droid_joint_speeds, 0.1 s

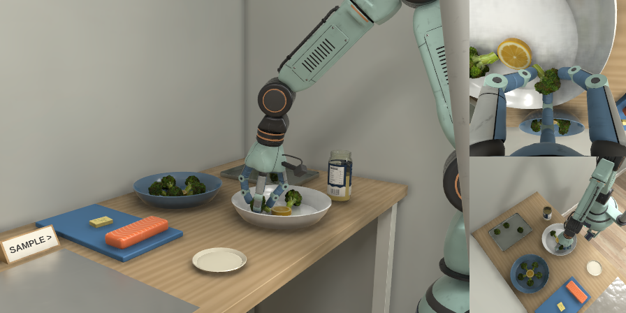R joints -15 2 123 -14 34 -33, 392 84 889, 20 -4 -98, 51 86 8, 36, tips 0 -27 147, 22 13 147, -23 13 147. Torso joints 155. Base. Camera -208 927 1238, 61 -76 -23, -78 -62 -1

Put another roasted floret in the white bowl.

[0.00, 0.00, 0.00, 0.00, 0.00, 0.00, 0.85, 0.000, 0.000, 0.000, 0.000, 0.000, 0.000, 0.000, 0.000, 0.000, 0.000, 0.000, 0.000, 0.00]
